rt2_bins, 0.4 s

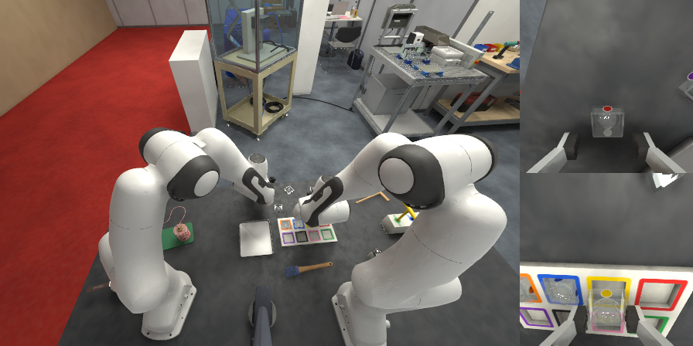R 382 -219 865, -8 6 -100, 15 -99 -7, 39. L 504 47 861, 0 0 -100, -76 -65 0, 56. Camera -82 4 1730, 65 4 -76, 6 -100 0

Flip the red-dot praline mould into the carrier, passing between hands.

0 129 128 121 128 128 128 255 127 127 116 128 128 130 76
